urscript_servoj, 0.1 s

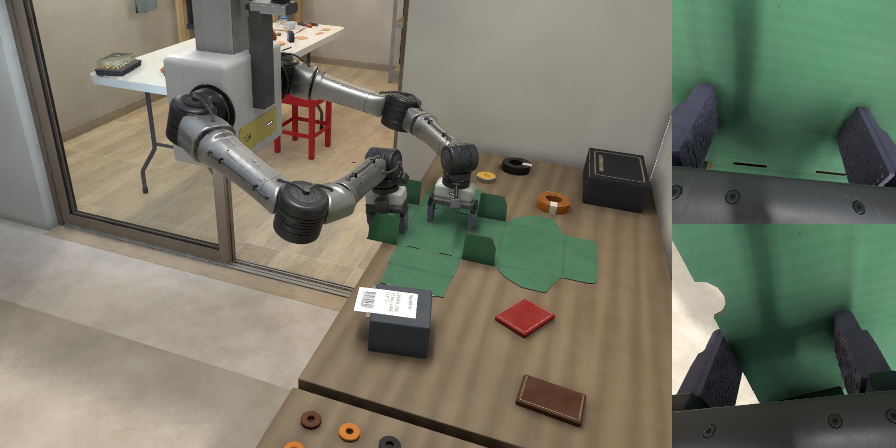R joints 74 26 -86 108 67 -90 -9, 480 -51 10, 14 0 -99, 99 0 14, 71. L joints 77 12 -83 66 77 -89 -36, 623 40 15, 0 0 -100, -100 0 0, 94. Torso joints 242. Base. Camera 802 -1311 739, -30 82 -49, 93 36 3
servoj([1.2850, 0.4496, -1.5078, 1.8844, 1.1638, -1.5675, -0.1510]) # right
rq_move(62) # right
servoj([1.3477, 0.2120, -1.4464, 1.1561, 1.3409, -1.5522, -0.6342]) # left
rq_move(0) # left
set_torso([0.242])
set_base([0.000, 0.000, 0.0000])

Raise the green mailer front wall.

servoj([1.2920, 0.4496, -1.5017, 1.8801, 1.1698, -1.5702, -0.1561]) # right
rq_move(66) # right
servoj([1.3368, 0.2132, -1.4530, 1.1585, 1.3326, -1.5392, -0.6307]) # left
set_base([0.000, 0.000, -0.0002])
